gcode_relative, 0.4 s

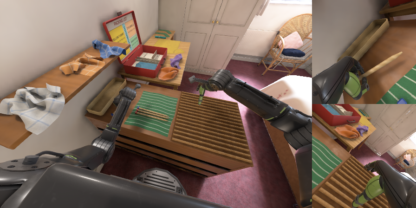R 580 -147 868, 0 0 -100, 100 0 0, 96, tips 15 -12 123, 21 106 124, 4 106 125, -13 107 122, -28 104 102. L 515 344 727, 1 4 -100, -34 -94 -4, 1, tips 17 -34 106, 18 -57 108, 7 -44 64, -10 -42 57, -22 -41 52. Base. Head 12 50. Camera 98 16 1316, 63 13 -77, 21 -98 0

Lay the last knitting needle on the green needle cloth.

T1 G91 G1 X0.0 Y-0.3 Z0.0
T2 G91 G1 X-3.7 Y-37.4 Z5.5 A-1.0 B0.1 C-11.6 S0.0
